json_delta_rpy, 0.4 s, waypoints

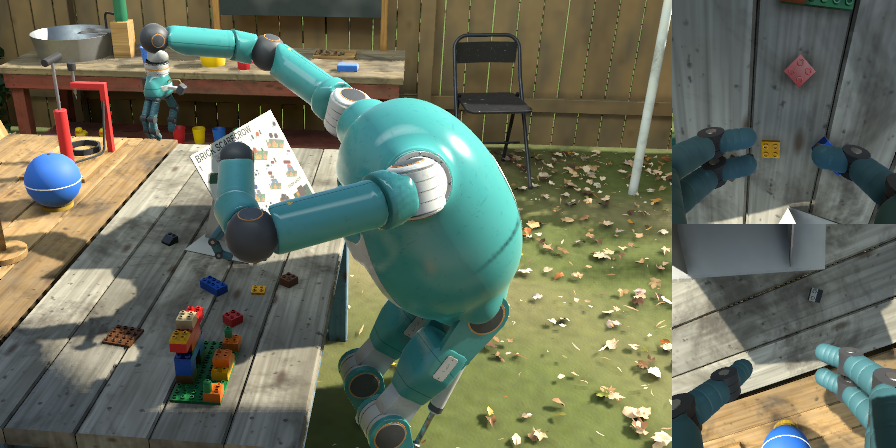R 522 -456 279, 1 0 -100, 61 79 1, 54, tips 0 -36 146, 12 35 147, -12 35 146. L 387 11 121, 0 1 -100, 96 -28 0, 41, tips 0 30 129, 12 -29 131, -12 -28 130. Base. Camera 542 1441 887, -22 -87 -43, -97 25 0

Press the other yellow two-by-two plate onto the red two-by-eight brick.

{"right": {"position": {"x": 0.5, "y": -0.3, "z": -0.1}, "rotation": {"roll": 0.0, "pitch": -0.3, "yaw": 0.1}, "grip": 0.42, "thumb": {"thumb_x": 0.0, "thumb_y": 0.0, "thumb_z": 0.1}, "index": {"index_x": 0.0, "index_y": -0.1, "index_z": 0.1}, "middle": {"middle_x": 0.0, "middle_y": 0.2, "middle_z": 0.0}}, "left": {"position": {"x": -37.6, "y": -62.0, "z": -51.3}, "rotation": {"roll": 1.7, "pitch": -1.3, "yaw": -2.5}, "thumb": {"thumb_x": 0.0, "thumb_y": 0.9, "thumb_z": 0.1}, "index": {"index_x": 0.0, "index_y": -0.4, "index_z": -0.1}, "middle": {"middle_x": 0.0, "middle_y": -0.1, "middle_z": -0.1}}, "base": {"forward": -0.4, "left": -0.2, "turn_left": 0.0}}
